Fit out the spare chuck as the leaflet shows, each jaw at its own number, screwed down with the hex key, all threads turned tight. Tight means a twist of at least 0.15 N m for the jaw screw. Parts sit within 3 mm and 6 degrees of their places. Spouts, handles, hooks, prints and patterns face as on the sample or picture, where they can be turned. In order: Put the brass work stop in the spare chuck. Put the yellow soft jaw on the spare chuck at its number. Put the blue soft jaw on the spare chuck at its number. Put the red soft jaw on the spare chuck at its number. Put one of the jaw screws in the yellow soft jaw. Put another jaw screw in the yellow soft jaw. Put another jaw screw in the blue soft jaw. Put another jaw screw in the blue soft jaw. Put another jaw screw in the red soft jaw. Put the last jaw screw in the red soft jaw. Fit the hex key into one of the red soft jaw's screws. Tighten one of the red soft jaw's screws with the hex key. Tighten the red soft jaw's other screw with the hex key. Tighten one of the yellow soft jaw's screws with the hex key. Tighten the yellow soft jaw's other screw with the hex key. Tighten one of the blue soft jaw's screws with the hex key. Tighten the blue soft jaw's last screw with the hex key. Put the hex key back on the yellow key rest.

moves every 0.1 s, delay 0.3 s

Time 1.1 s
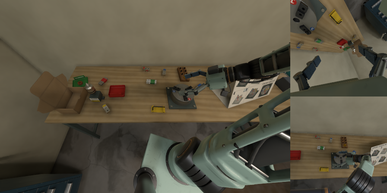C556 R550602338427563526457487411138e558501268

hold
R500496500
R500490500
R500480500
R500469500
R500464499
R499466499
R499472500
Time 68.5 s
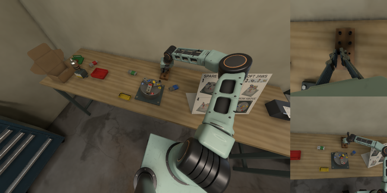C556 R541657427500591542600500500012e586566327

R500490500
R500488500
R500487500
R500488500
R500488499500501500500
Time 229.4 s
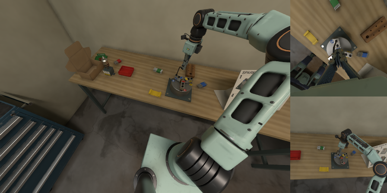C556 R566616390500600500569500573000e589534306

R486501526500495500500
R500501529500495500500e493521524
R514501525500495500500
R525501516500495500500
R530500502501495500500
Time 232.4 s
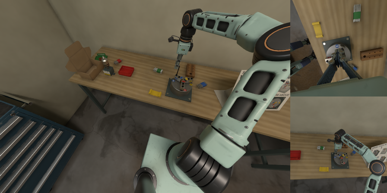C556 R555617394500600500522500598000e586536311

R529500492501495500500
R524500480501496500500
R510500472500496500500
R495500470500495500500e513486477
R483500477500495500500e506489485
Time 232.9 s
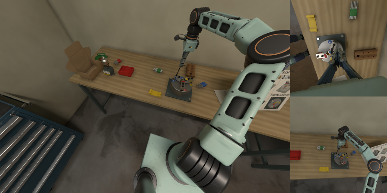C556 R567617399500600500513500599000e587542314

R477500487500495500500e498494496
R476500498499496500500
R480500506
R486500509
R490501509
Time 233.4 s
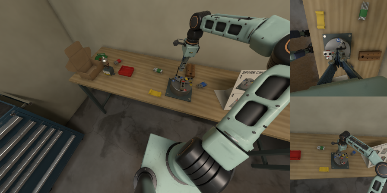C556 R561617387500600501504499600000e593536305

R494500507
R497500505
R499500500
R500500493
R500497491
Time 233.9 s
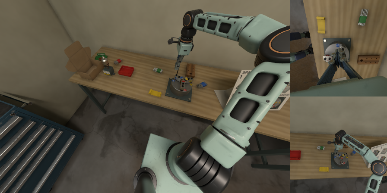C556 R555617391500600500503500600000e588537310

R500493493
R501486498
R503479503
R506479508500500500530
R510488514
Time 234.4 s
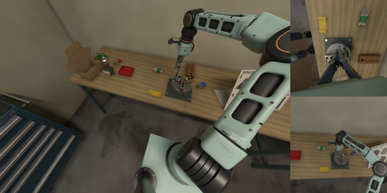C556 R555615388500600500503500600000e589535308

R511497515
R507501510
R503501504e502505503
R501501501
hold
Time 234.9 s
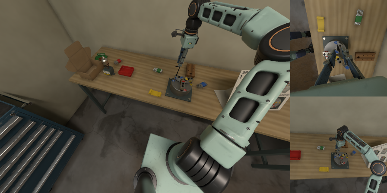C556 R559608394500600500503500600029e586536310

hold
hold
hold
hold
hold
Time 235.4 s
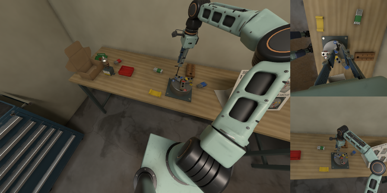C556 R560608395500600500503500600030e587537311

hold
hold
hold
hold
hold
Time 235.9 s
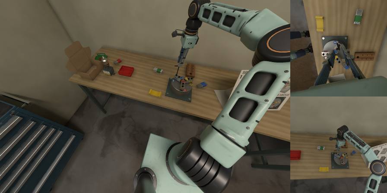C556 R560608395500600500503500600030e587537311

hold
hold
hold
hold
hold
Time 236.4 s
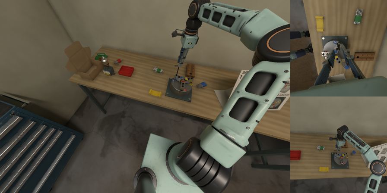C556 R560608395500600500503500600030e587537311

hold
R500504500
R500508500500499500500
R500513500500498500500
R500516500
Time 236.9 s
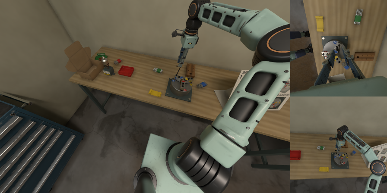C556 R560609395500600500503500600030e587537311

R500517500
R500514500
R500510499
R500505500500500500470
R500502501500502500500
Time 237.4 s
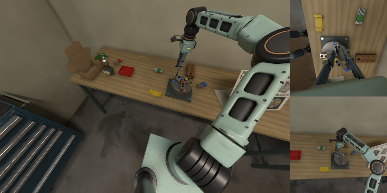C556 R559616395500600500501500600030e588539311

R500501501500505500500
R500500501500510500500
R500500501500516500500
R500500501500519500500e499499500
R500500500500520500500
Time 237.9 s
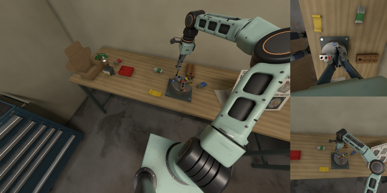C556 R559618395500600500506500600005e588540312

R501501500500520500500
R501501501500520500500
R501501501499519500500
R501501501499519500500
R501501501500520500500
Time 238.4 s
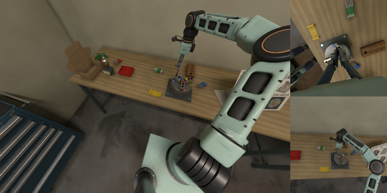C556 R560619395500600500541500591005e587538312

R501501500500520500500
R501501500500519500500
R501501501500519500500
R501501501500519500500e499500501
R501501501500519500500
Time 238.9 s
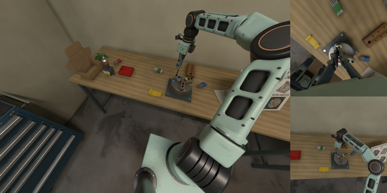C556 R560619396499600500571500570005e584536312

R502501501500519500500
R501501501500519500500
R501501500500517500500
R501501500500514500500
R501501500500508500500
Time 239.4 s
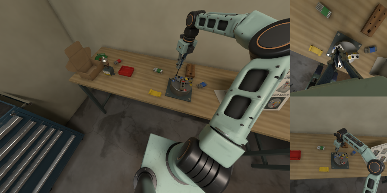C556 R561619397500600500591500542005e583535312

R500501500
hold
hold
R500500500499495501500
R499500500499490501520
R499500500500492500500
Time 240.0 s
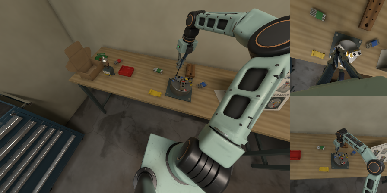C556 R561619397500600501596500527005e581534312

R499500500500496500500
R500499500
hold
R500497500
R500493500
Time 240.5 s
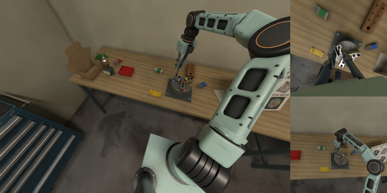C556 R561619396500600500593500536026e582534312

R500486500500501500500
R500482499501502499500
R499481500501504498500
R499483499502508496500e493492496
R498489499503512494500
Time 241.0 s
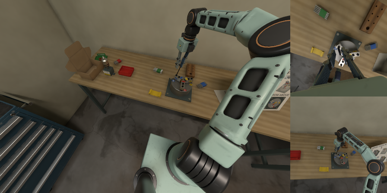C556 R561616396499600500593501536026e581534311

R497493498504515493500
R495496497504516493500
R494499497505516492504
R495501497506516492500
R494501497506516493500
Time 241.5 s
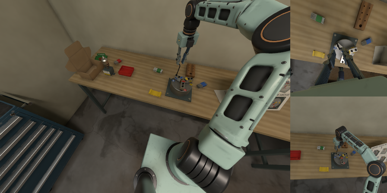C556 R560608396507600503597493523026e577528309

R494502497506516494500
R494502497507516494500
R494502497508516493500
R494502497509516493500
R494503497509515494500
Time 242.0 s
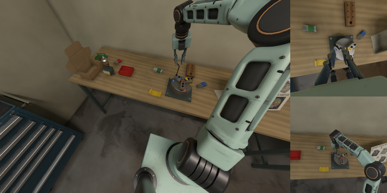C556 R557608394523597509597478488026e568521306

R495503497509515494500e488496500
R495503497509515494500
R494503497510515495500
R494503497511514495500
R495503497511514495500
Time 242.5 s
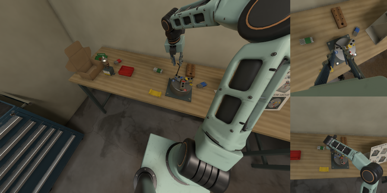C556 R554610392538591515585471457030e559518305

R495504498512514495500
R496505498512514495500
R496505498512514495500
R496506498513513495500
R498507499513512496500
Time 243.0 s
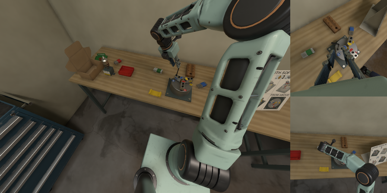C556 R552612391552583521567475430030e551516305

R499508499513512497500
R502510500511511499500
R503511501510510500500
R504509502507507501500
R502507501504504501500
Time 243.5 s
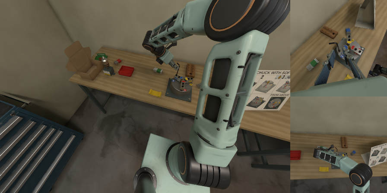C556 R550616390564573525546490412030e544518308

hold
R501501500
hold
hold
hold
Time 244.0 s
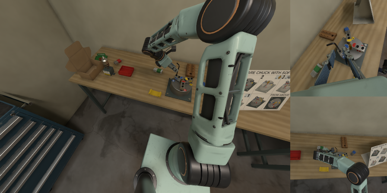C556 R552620390566571525536500407030e543520310

hold
hold
hold
hold
hold
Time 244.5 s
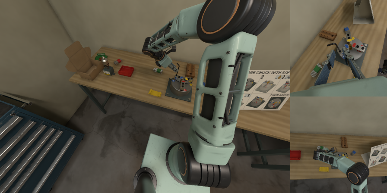C556 R552620390566571525536500407030e543520310

hold
hold
R502502501
R505505502
R510510504499500500500
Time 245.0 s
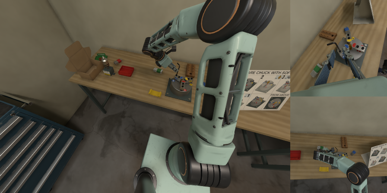C556 R552620390566571525536500407030e543520310

R513513505
R513513505e509506506
R511511504
R508508503
R504505502
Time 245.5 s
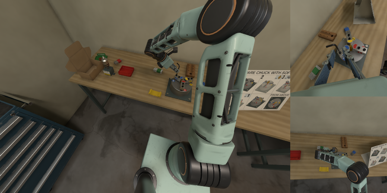C556 R556624392566571525536499407030e544522312

hold
hold
R500500500500499501470
hold
R500500500500500500500
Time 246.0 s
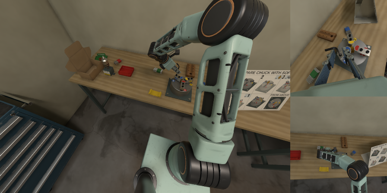C556 R559627393566571525536499407030e546524314

hold
R500500500
hold
hold
hold
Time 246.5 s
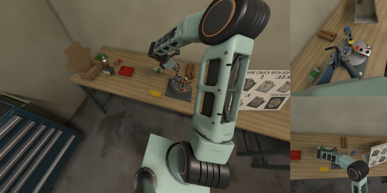C556 R559627393566571525536499407006e546524314

R500498500
R500495500
R500491500
R500487499499499500500
R500484499496498499500
R499482499494496498500
R497483499490493497500
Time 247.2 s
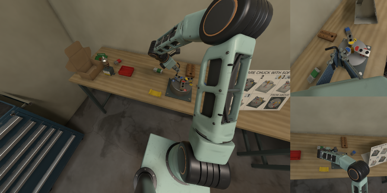C556 R559625393565571525536499407006e546523313

R496484498487491497500
R494486497486490496500
R491489496485489496500
R487493495485489497500
R486497494485489497500
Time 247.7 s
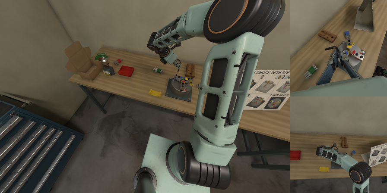C556 R558616393566572522546485412006e547520310

R485501493485489497500
R486504493486490497500
R486507494485490498500e499508509
R486509494485489498500e500509510
R487510494485489498500
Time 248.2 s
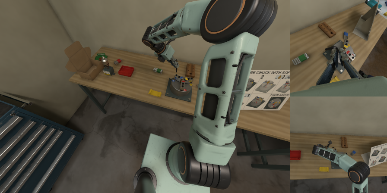C556 R552613390566573515561459432006e545521311

R486510494485489499500
R486510494485489499500
R488510494485489499500
R488511494486489499500
R487511494485489499500
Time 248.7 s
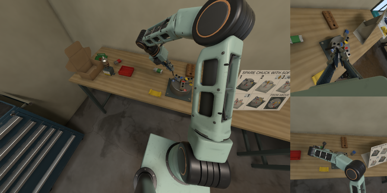C556 R544618386567574509570442459006e543526316

R487511495485489500500
R488510495485489500500
R488511494485489500500
R487511494486489500500
R487512494485489501500
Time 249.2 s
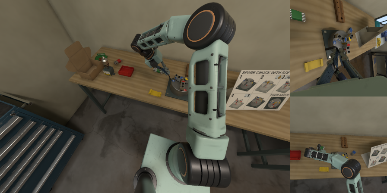C556 R537623383567574502574433492006e541531321

R488511495485489501500e498514510
R489512495485489501500
R490513495485489501500
R489513495485489501500
R490513495486489501500
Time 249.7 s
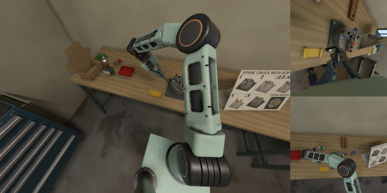C556 R531629380567574496573436523006e538537326

R490514496486489502500
R491514496486489502500
R492515496485489502500
R493515497485489503500
R493516497485489503500
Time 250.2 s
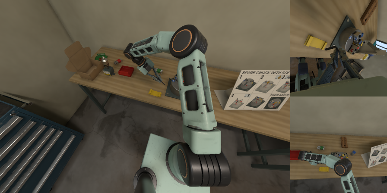C556 R525636377567574489565450557006e535545331

R494516497485489503500e498520508
R495516498486489503500
R496516498486489503500
R497517498486490503500
R498519499487491503500
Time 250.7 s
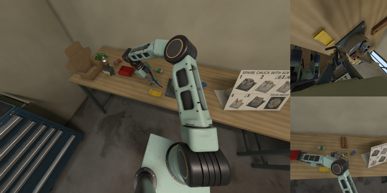C556 R521645375566572482552472581006e533554335

R499519500490492503500
R499518500493494502500
R500514499
R500510500499499500500
R500504500
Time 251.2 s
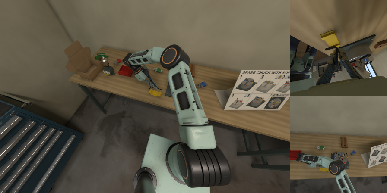C556 R520654374566571476537496593006e531564338

R499502500
hold
R500500500
hold
hold
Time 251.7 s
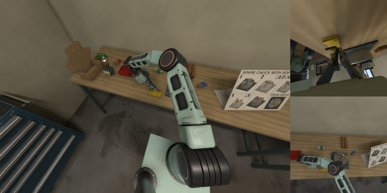C556 R520659374567571476535500594006e530567339

R501503499500500502500
R502507499500499503500
R503509499
R502509499501500502500
R501508500e506504502
R501504500
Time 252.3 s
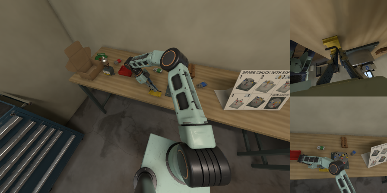C556 R520661374565572476534500594006e531567339

hold
R499501500500499500500
hold
hold
R500500500500500500518
